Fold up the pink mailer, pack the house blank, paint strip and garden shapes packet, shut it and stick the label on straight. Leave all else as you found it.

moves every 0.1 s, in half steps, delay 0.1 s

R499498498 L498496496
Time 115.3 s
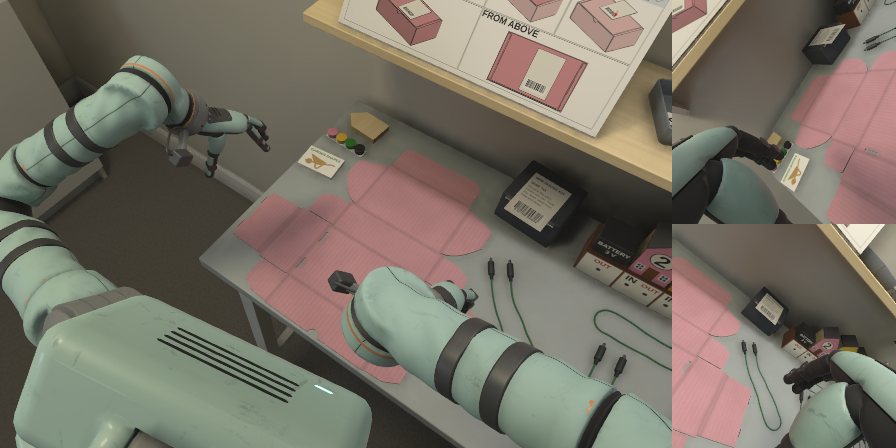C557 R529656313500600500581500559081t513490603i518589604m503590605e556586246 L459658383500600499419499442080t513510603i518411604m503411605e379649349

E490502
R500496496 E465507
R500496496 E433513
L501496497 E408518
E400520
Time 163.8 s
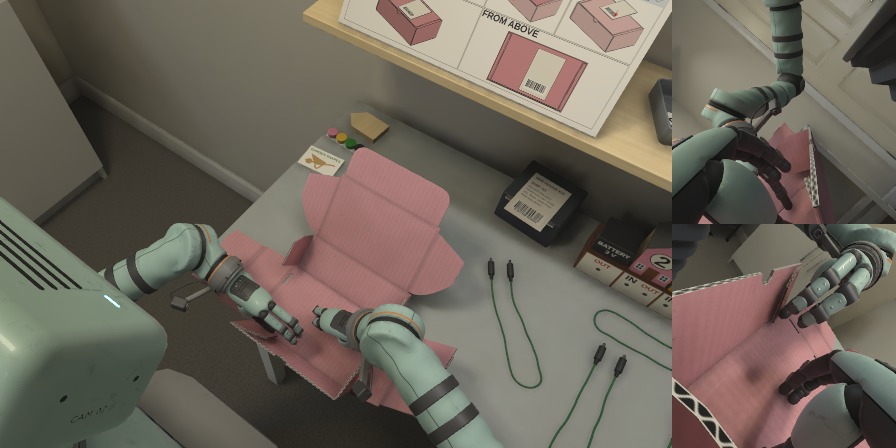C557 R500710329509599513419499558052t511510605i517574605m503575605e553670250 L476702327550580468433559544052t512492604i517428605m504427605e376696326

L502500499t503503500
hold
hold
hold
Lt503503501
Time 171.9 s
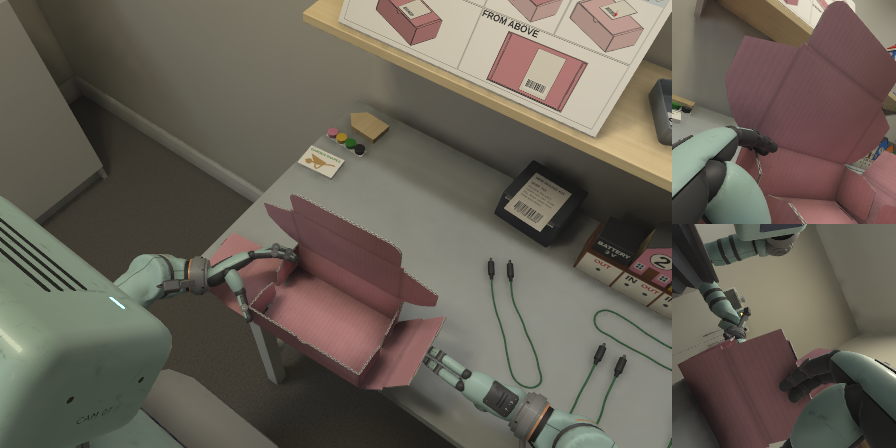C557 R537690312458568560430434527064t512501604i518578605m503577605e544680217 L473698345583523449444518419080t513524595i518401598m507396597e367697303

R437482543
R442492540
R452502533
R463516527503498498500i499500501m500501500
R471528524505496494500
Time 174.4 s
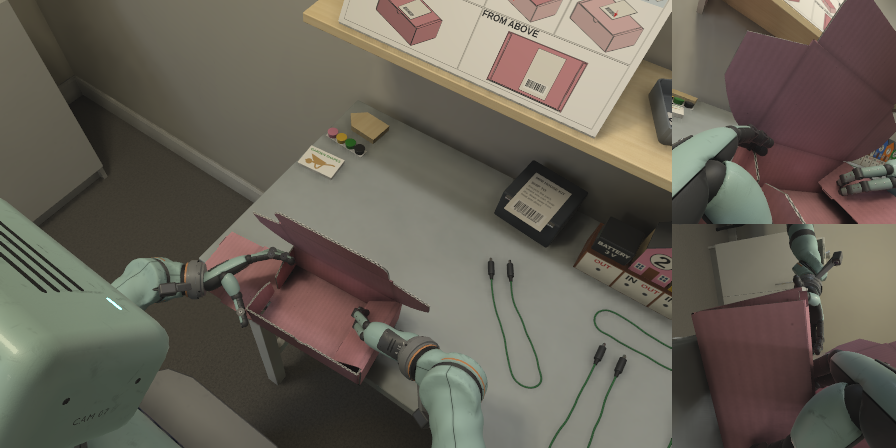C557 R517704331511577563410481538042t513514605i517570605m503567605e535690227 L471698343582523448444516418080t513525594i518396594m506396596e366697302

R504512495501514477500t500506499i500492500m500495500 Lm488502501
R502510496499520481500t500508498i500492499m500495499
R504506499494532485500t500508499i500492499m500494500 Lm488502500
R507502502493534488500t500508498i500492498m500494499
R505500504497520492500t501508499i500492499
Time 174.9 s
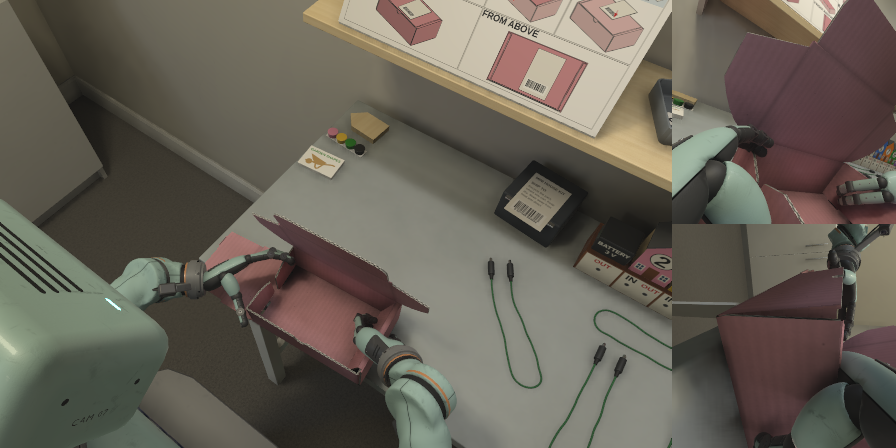C557 R519707330537575556418498557025t513523603i517561605m503560605e525695226 L471698343582523449444516418080t513525594i518396594m504396596e366697301

R503498500499506498500t501508498i500492499m500494499
Rt500507499i500492499m500494499 Lm488501500
Rt500507498i500490498m500493499
R501498502t500509498i500490498m500493499
Rt501510497i500490497m500493498
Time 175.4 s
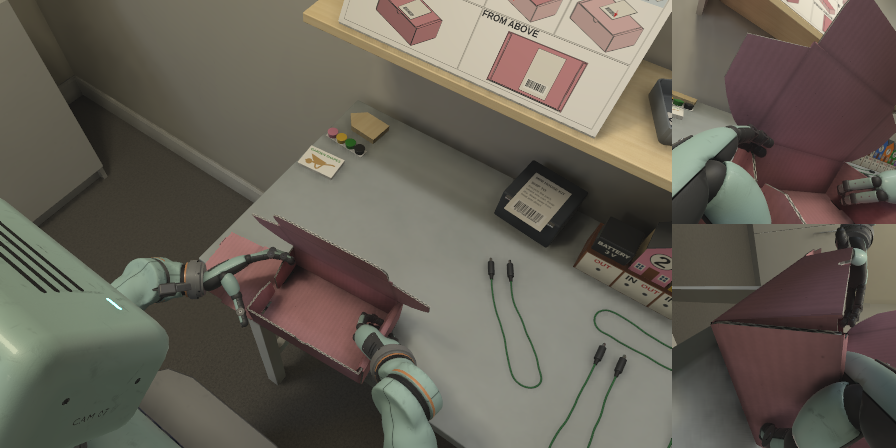C557 R519707330541574553421500562013t513529602i518555604m503555605e524696226 L471698343583523449445516418080t513525594i518396594m504395596e366697301

Rt501512496i500490497m500493498 Lm489502499
Rt501513495i499490497m501493498
Rt501514495i499490497m501492498
Rt501515494i499489496
Rt502517493i500488496m500491497
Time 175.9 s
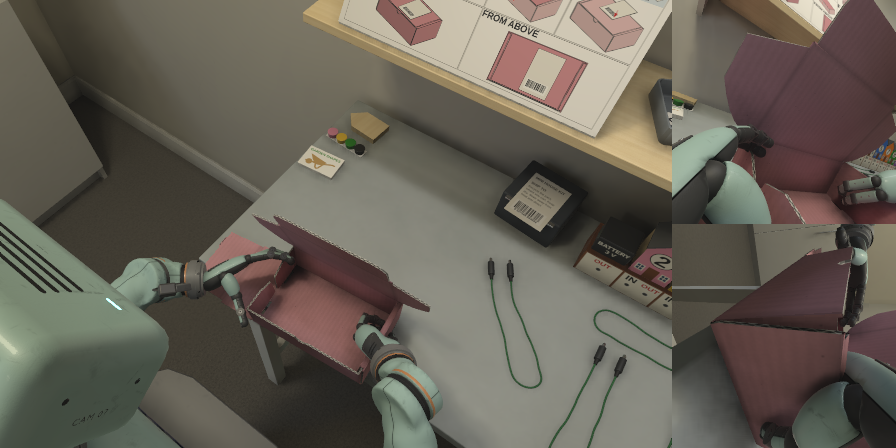C557 R519707330541574553421500561010t513530603i517553604m504553605e524696226 L471698343583523449445516418080t513525594i518396594m504396595e366697301

Rt502518493i500487496
Rt502519492i500486495m500490496 L500498500m488501500
Rt502520491i499486495 L498486497
R501498502499498498500t502521491i499485495m500490496 L486476481483500507500
Rt502522490i499485494 L467472452469498515500m494501501e459480471
R499498498500500500500t503523490m500489496 L454472430469498515500m498501501e451472447
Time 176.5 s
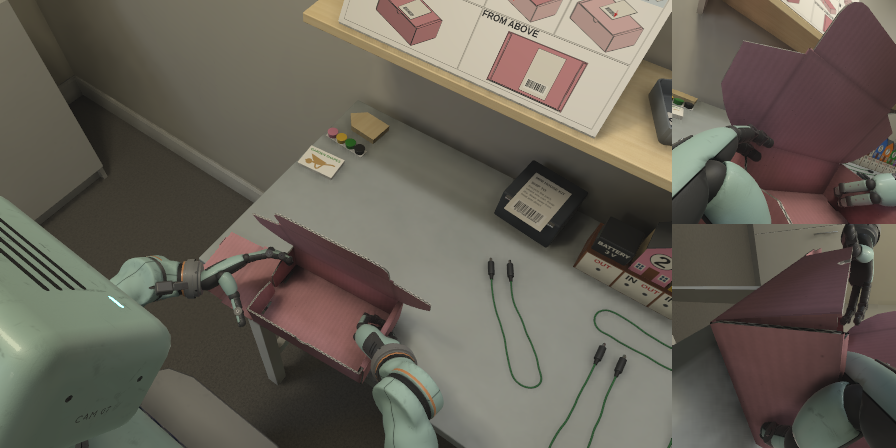C557 R520707330540574553420500560009t513530603i518552605m503553605e525695226 L469695340582523447444508417080t513525594i518396594m494395595e361695299

Rt503524488i498484493 L449476423m505500501e449464433
L461486440m509499500e461468447
Rt503526487i499483493m501489495 L483498470498502501500m509500500
L497506492
Rt504527485i500482492m501488494 L500510500
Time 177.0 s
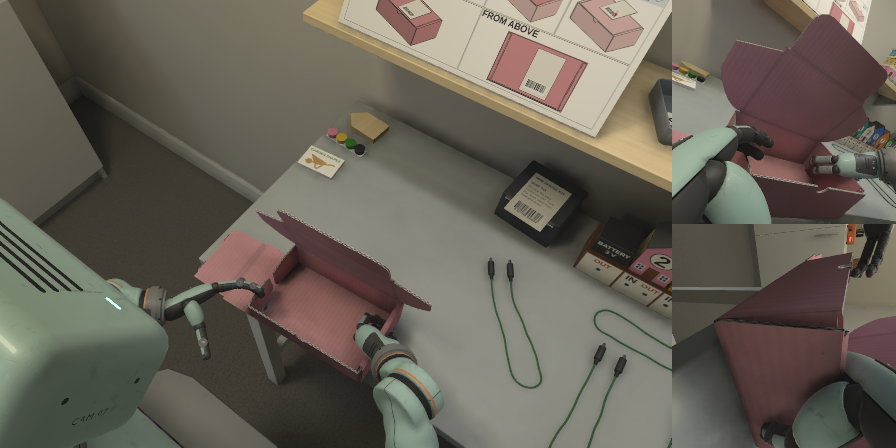C557 R520707330541574553421500561009t513531603i518551604m503552605e525695226 L460692326581522445445496417080t513525594i518396594m502396596e353689287

L500508503
L501506502
L502504503m500499500
L504504505
hold
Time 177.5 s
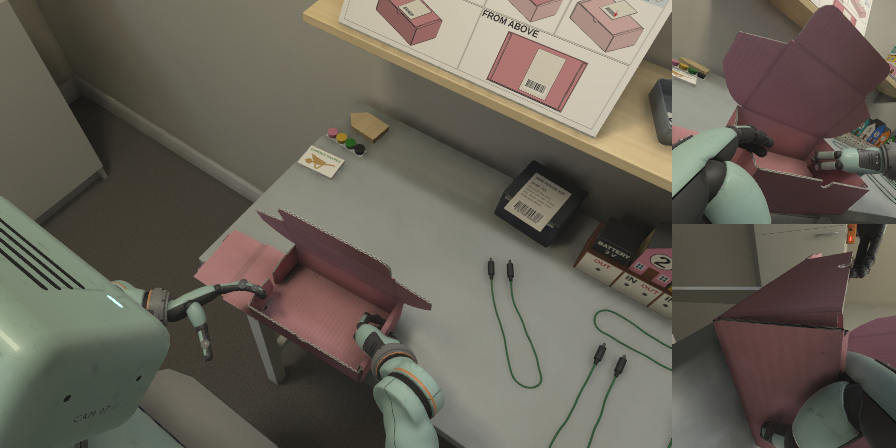C557 R520707330541574553421500561008t514531603i519551604m503552605e525695226 L461694327581522445445496417080t513525594i518396594m505396596e353689289

L501500502m498500499
hold
Lm497500499
Lm497499500
hold
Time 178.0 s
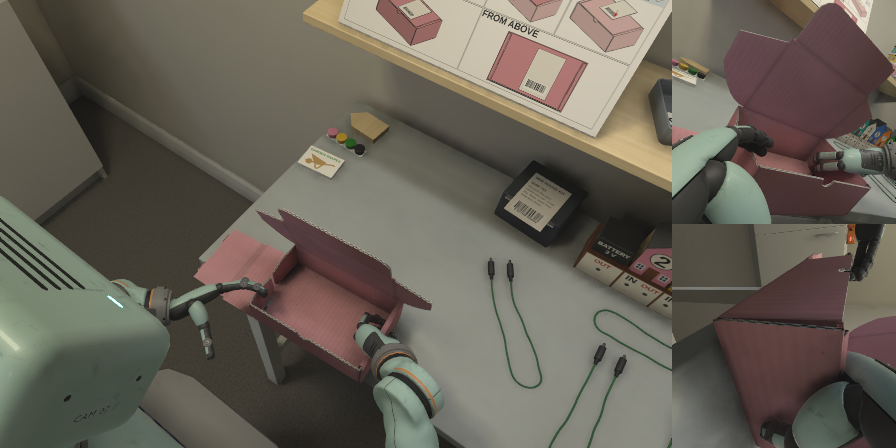C557 R520707330541574553421500561008t514531603i519551604m503552605e525695226 L461694327581522445445497417080t513525594i518396594m505396595e354689289

R499500498t502524488i498484493m501489495 Lm497499500
R499508498t502519492i498487495m501491496e488504497 Lm496499500
R500516500t501516494i499490496m501492497
R500522500t502513495i500492497m501493497
R502526499t502512495i501492497m501495498 L500500500
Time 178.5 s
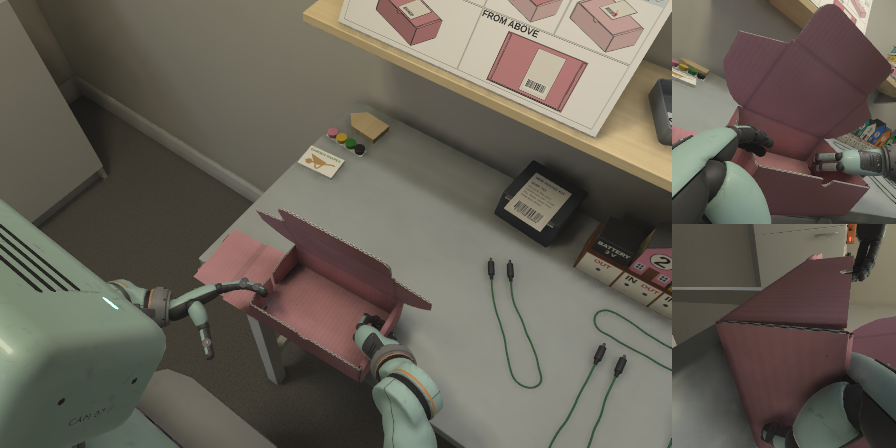C557 R519707330540574553421500561009t511530603i516551604m503551605e523695226 L461694327581522445445497417080t513525594i518396594m503394595e354689289

R503526500t503512496i501493498 Lm497501500
Rt504511497i501494499
R506524501i500495498m500496499 Lm497502500
R506520501t505511497i500495498
R506506501t505510497
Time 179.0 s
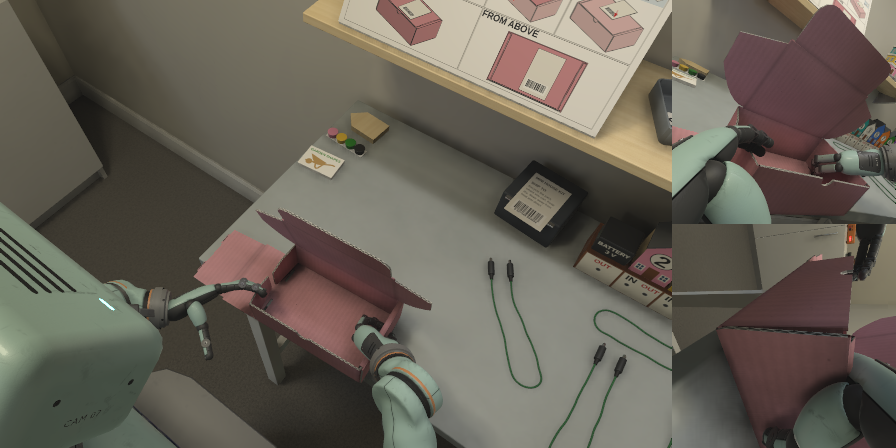C557 R519708330539576551421500561010t509529603i517551604m503551605e524695227 L461694327581522445445497417080t513525594i518396594m503395595e353689289

R507496502 Lm497501501
Lm497501501
R503498500t502510497
Rt502509497
hold
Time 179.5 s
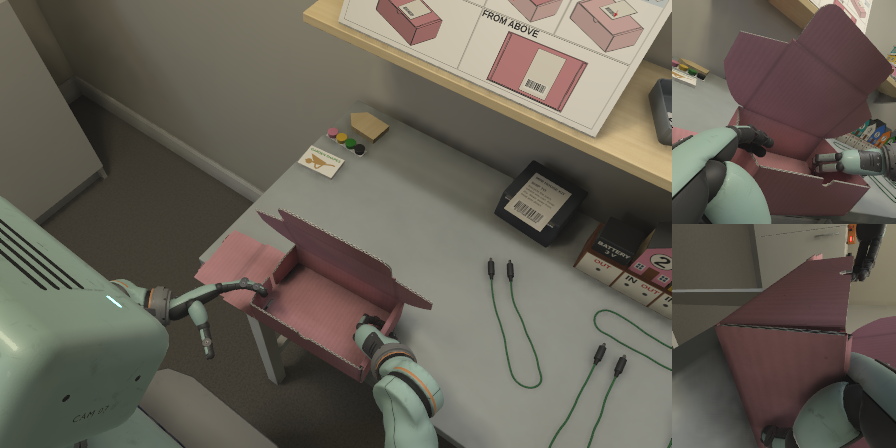C557 R519707330540575552420500561010t511529603i518551604m503552605e524695226 L461694327581522445445497417080t513525594i518396594m504395596e353689289

Rt501506498i500497499m500497499
R498496501502502499500t500501500i500499500m500499500
R497494502t500499500i500501500m500501500
R495492504t500499500i500501500m500502500
Rt500498500i500502500m500502500
Rt500498500i500503500m500503500
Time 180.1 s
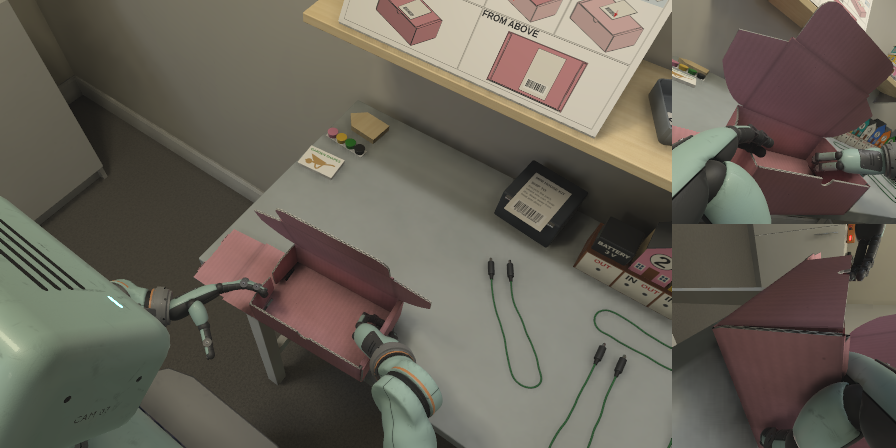C557 R519707331540575553421500561014t511527603i518552604m503553605e524696227 L461694327581522445445497417080t513525594i518396594m503395596e353689289

R497496500t501497500
Ri500501500
hold
R500498500t502498501i500499501m500496500
R503500500i500498501m500495500
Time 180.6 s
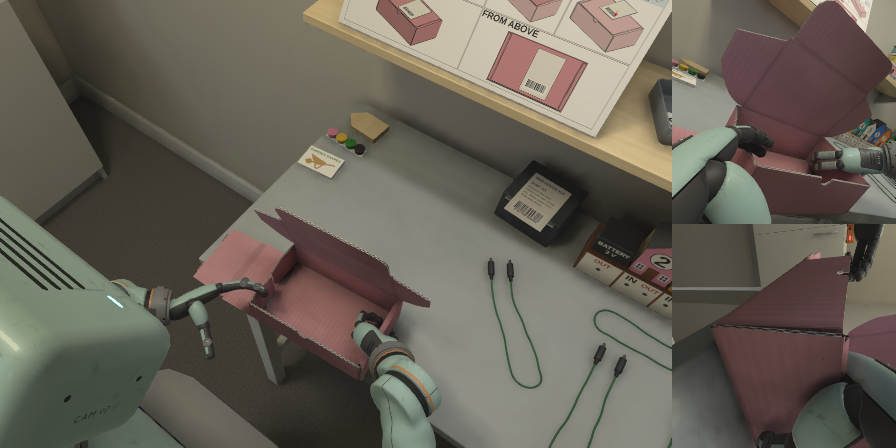C557 R519706331541575553421500561019t512523604i518555605m503555605e524696227 L461694327581522445445497417080t513525594i518396594m504395596e353689289

R506500501i500497501m500495500 L499496498
Ri500495500 L499482498
R502500499i500494500m500500499 L508470507502498499500
R502504499i500494499 L534464530511496495500m500501500
R502508499t501509498i499494498m500496499 L557464550517496490500m502500500e565542542
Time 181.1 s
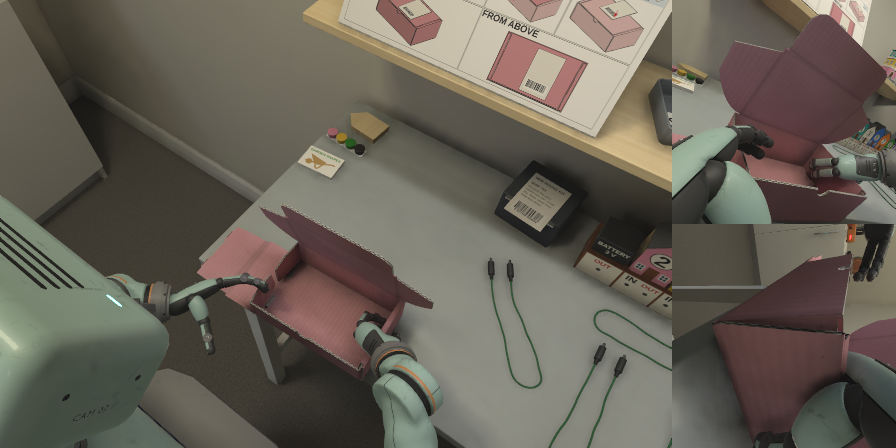C557 R520707331541575553421500561017t513522604i518550606m503552605e524695227 L464689330582522447446501416080t513525594i518396594m501396596e357692292

R502510499t502523492i499487494m500491497 L566464560521496487500e577542548
R502510499t503532486i498480490m501488495 L563464556520494490500m502499500
R502510499t504530485i498479489m501490495 L542460541511496495500
Rt504530485i498479489m501489495 L522458531
Rt504530485 L522462536
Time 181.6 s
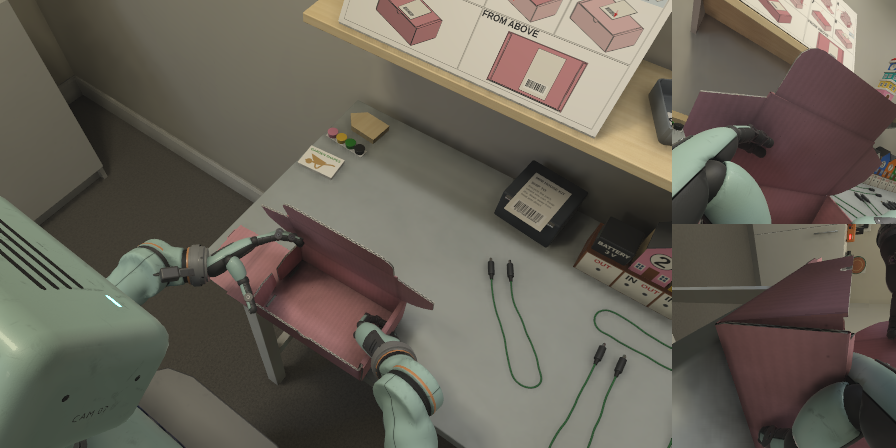C557 R520708331540575552421500561007t513528603i518547604m505548604e524695227 L478679344585523452448515416080t513525594i518396594m503396596e373699305

L526472543
Ri499483491m499492496 L524488539
L518496529m500499499
L511498515
R502504499 L496504495
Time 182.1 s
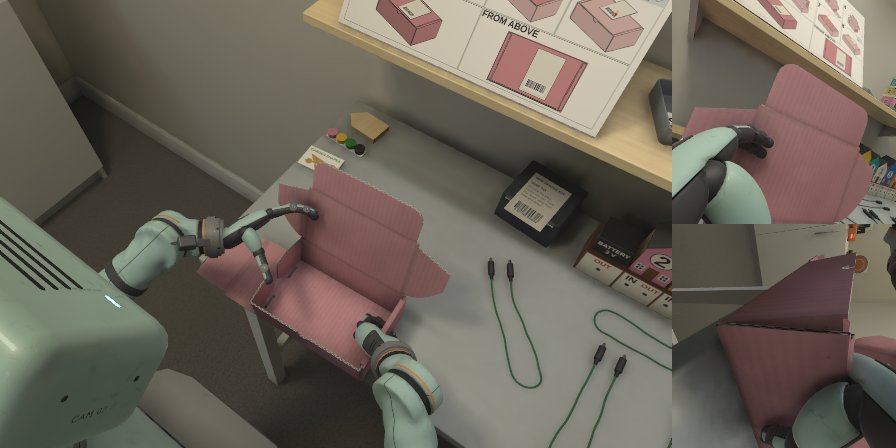C557 R520708331540576551421500562004t512529603i517544604m504546603e524695227 L483676353585523452448515416080t513525594i518396594m503397596e379700315

R502498499 L471518467m500498499e469500454
R503492498 L450530445498500501500m500498499e446492430
L446528440494502505500m500499500e438484436
L449524443489504505500e441480449
R499496498 L451524444485506506500m500501501e443476453
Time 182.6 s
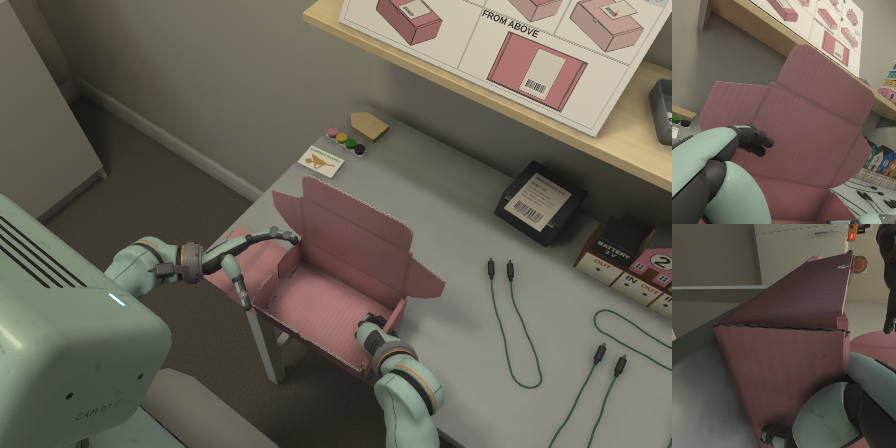C557 R520707331541575552421500561004t512529603i517544604m503546604e524695227 L472683340584523451448510415080t513525594i518396594m504394595e366697300

L451524444485506506500m500501500e444472454
L451526444486506508500e445468456
L457522452488504507500
L476510473494502505500
hold
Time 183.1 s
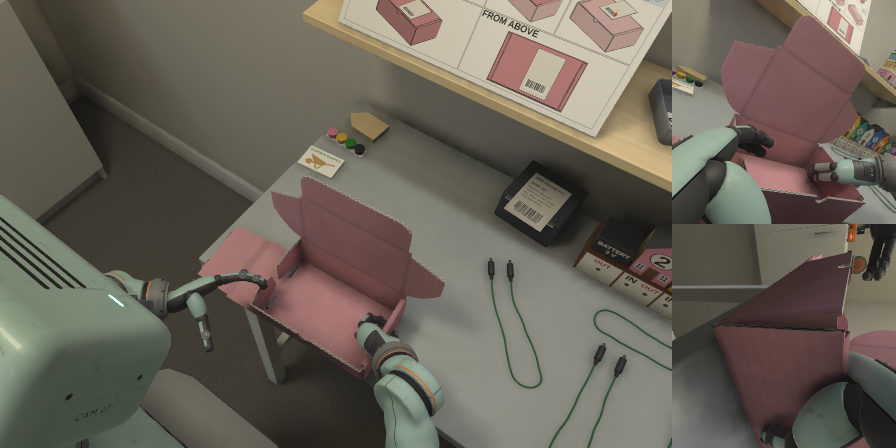C557 R520707331541575553421500561004t512529603i517544604m503546604e524695227 L461689328581522445445497417080t513525594i518396594m504395596e354690289

hold
L504506502500504500500
Rt504525488i500485492m500493496 L504514502500506500500
Rt504522490i500487493m500494497 L501514502
Rt504520492i500488495m501495498 L500512500
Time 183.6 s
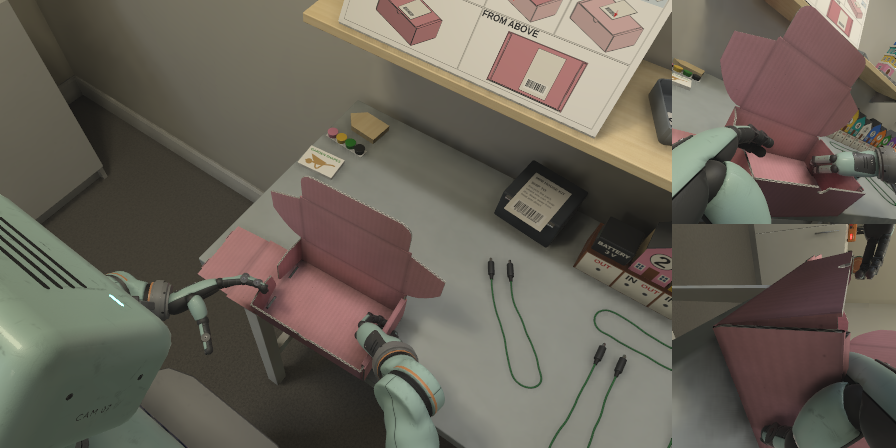C557 R520707331541575552421500561004t511529603i515545604m503546604e524695227 L461692328579522443442496418080t513525594i518396594m504395596e354690291

Rt504519493i502489495m501495498 L501508502
Rt504518493 L502506503
Rt503517494i501490496m500495498 L505504506
Rm500496498 L505504506
Rt502516494i498491496 L504502505m498499500
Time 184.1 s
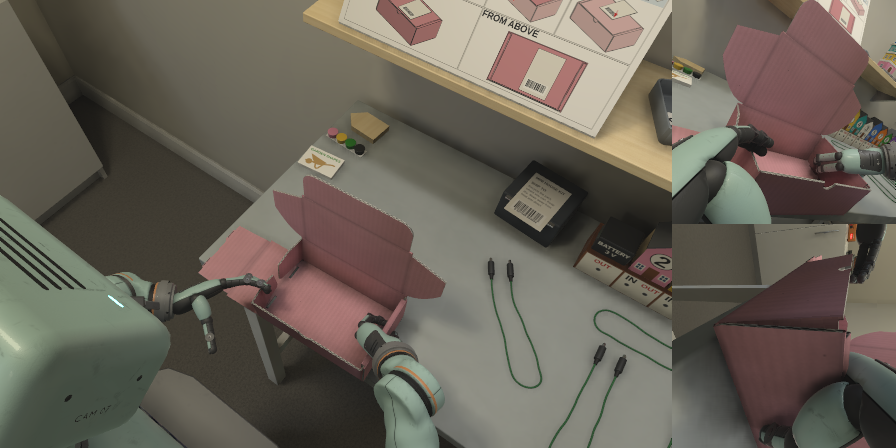C557 R520707331541575552421500561005t512528603i518545604m504546604e524695227 L462694330579522443442497418080t513525594i518396594m506396596e355691293

Lm497499500
hold
Lm496499500
hold
Lm496499500
L498492501
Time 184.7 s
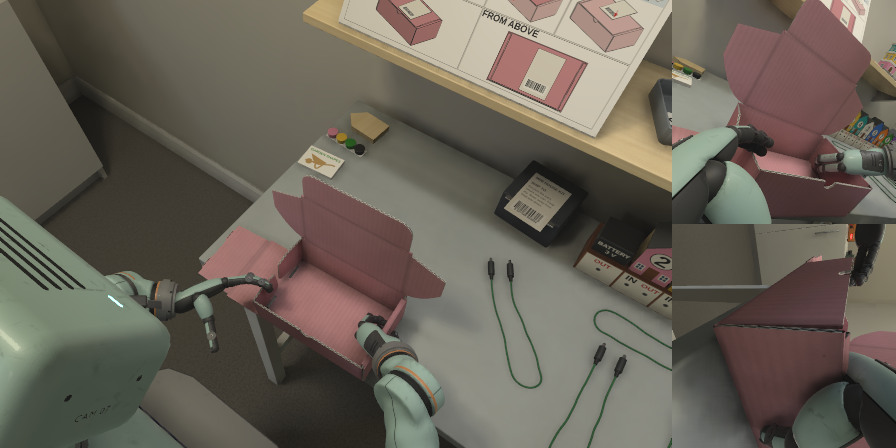C557 R520707331541575552421500561005t512528603i516545604m504546604e524695227 L462694330579522443442497418080t513525594i518396594m505395596e355691293

L500478503m496500500
L514474522
L535478554m501500500e539524560
Rt502515494 L551486577e556528580
L554494584m502500500e560522585
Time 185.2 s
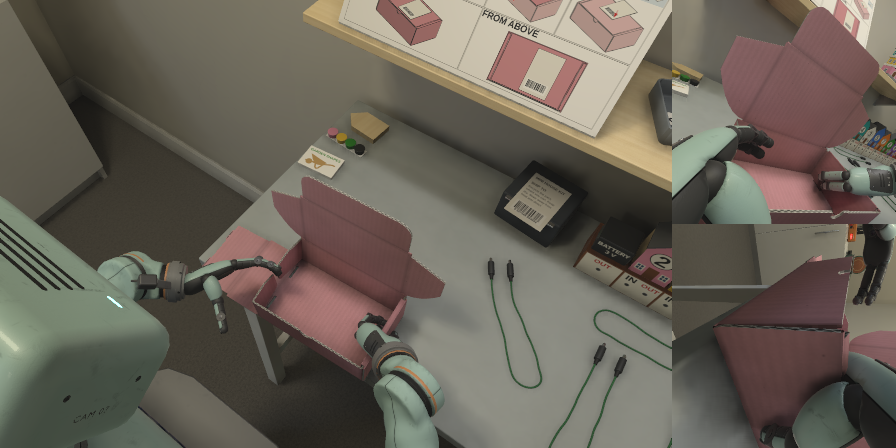C557 R520707331541575552421500561005t512528603i516545604m504547604e524695227 L469690341579522443442496419080t513525594i518396594m502395596e362695306

L542502564e545512561
L517508527e521504522
R498496497502500499500 L502512503
L498512497
L498510497500500500500
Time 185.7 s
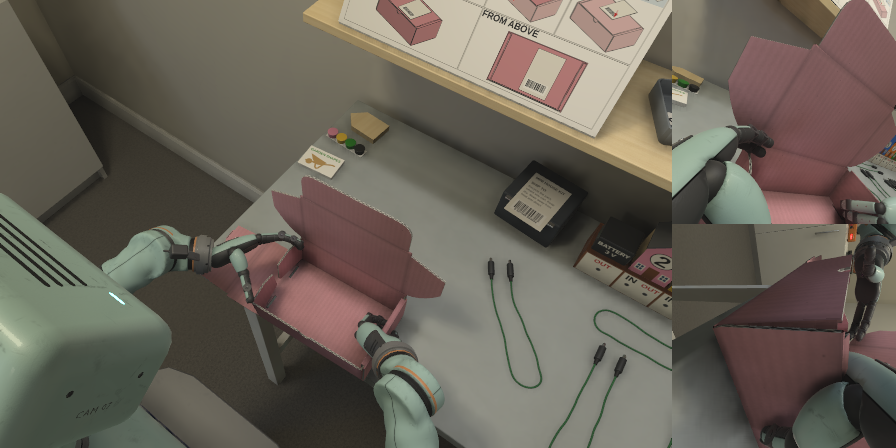C557 R520707331541575553421500561005t512528603i516545604m504546604e524695226 L474693349579522443442496418080t513525594i518396594m504395596e368696313

L496508495
L495508494
L495506489m498502500
Lm497502500
L496500495m496503501
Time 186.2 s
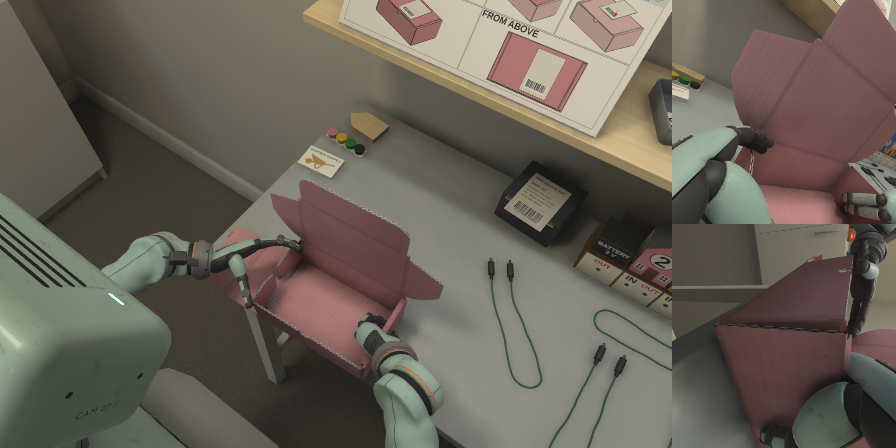C557 R520707331541575552421500561005t512528603i516545604m504546604e524695227 L474694348579522443442497418080t513525594i518396594m507394595e367696311

L498500497
Lm495503502
hold
R500498497t501515495i501492496 L498502497m494503502
L498506497
R502502499t501514495m500497498 L496508495m493503501
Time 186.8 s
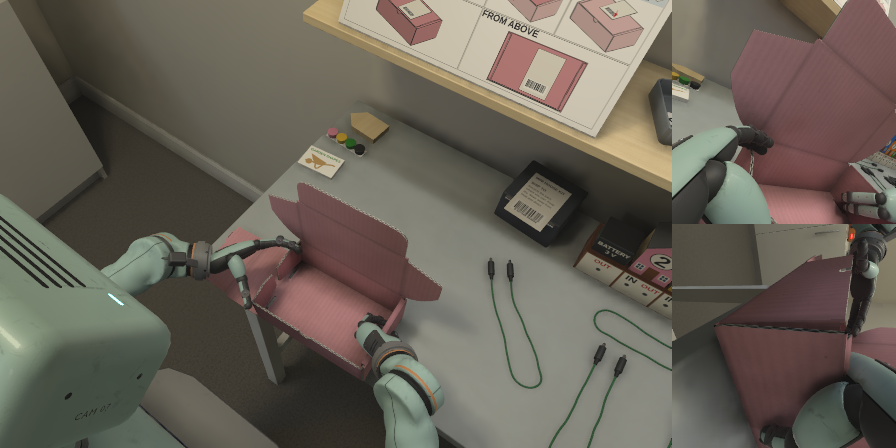C557 R520707331541575552421500561005t512528603i517545604m504547604e524695227 L474695348579522443442497418080t513526594i518396594m506395596e367696311

R502510499 L496506495
R500516497t500513495i499493497
R502524499e486506491 Lm492503501
R502526499t503513495m500497499 Lm492503501
R502526499 Lm491503501
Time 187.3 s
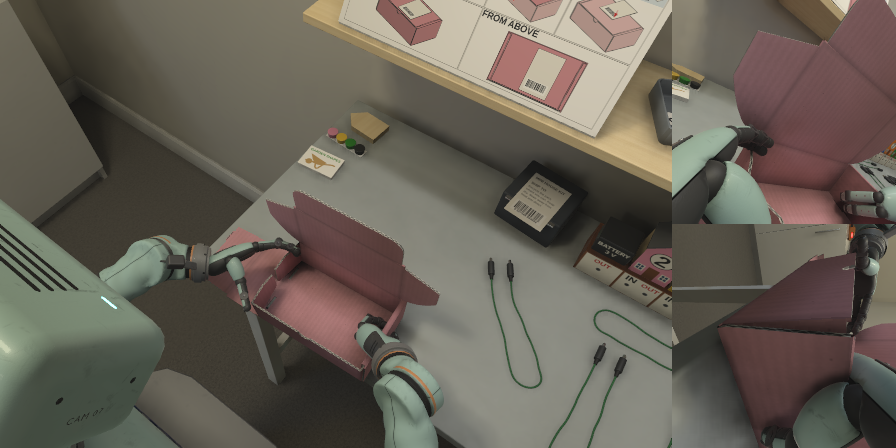C557 R520708330541576551422500562005t510528603i518545604m503547603e524695227 L473695347579522443442498419080t513525594i518396594m506395596e367696311

hold
Lm491503501
R504516499 Lm491503501
R504500499 Lm490503501
R503492500
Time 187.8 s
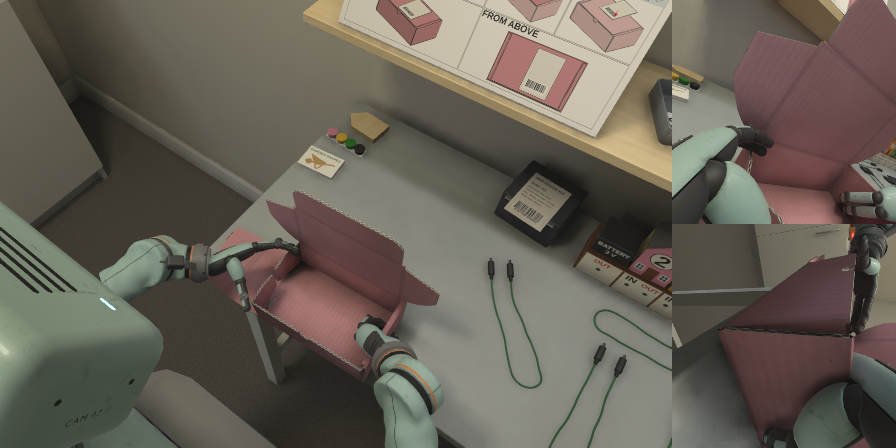C557 R520708330540577550421501562005t509528603i518545604m503547604e524695227 L473695347579522443442499419080t513525594i518396594m505395596e367696311

R503494500
hold
Lm489502501
Rt502512496 Lm489502500
Rt502515495i499491496m500496498
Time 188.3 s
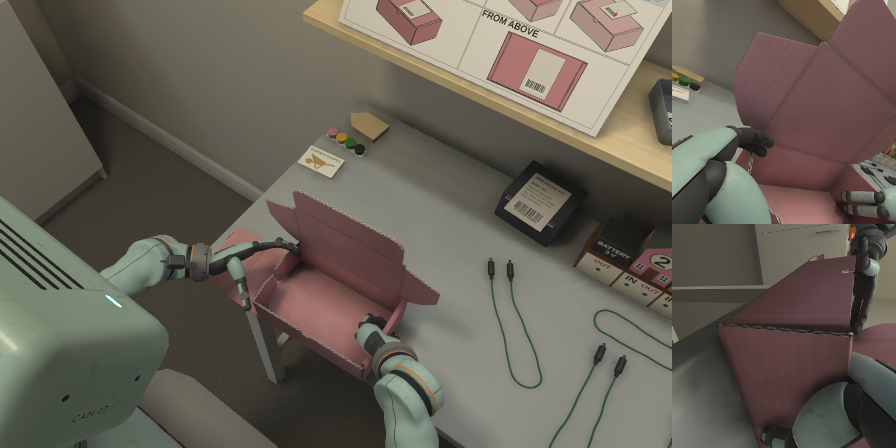C557 R520708331541575552421501562005t512528603i518545604m503547604e524695227 L473695348579522443442499418080t513525594i518396594m504396596e367696310

Rt503525489i499484492m501492496 L495496496
Rt504528486i498482490m501491495 L488484497
Rt504530485i499480490m501489495 L457484512m491502500e464484504
L424492525m493501500e444472501
L433522514m497500500e457480485
